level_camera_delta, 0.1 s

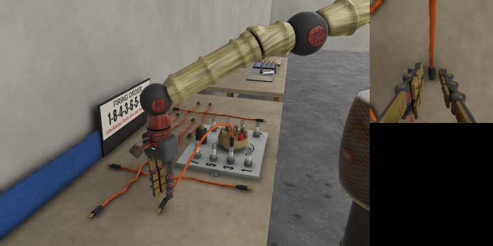R -55 507 747, 5 100 6, 75 0 -66, 27. Base. Camera 572, 0 37 93, 100 -1 0

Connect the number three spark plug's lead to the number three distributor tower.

R500520501500499501500
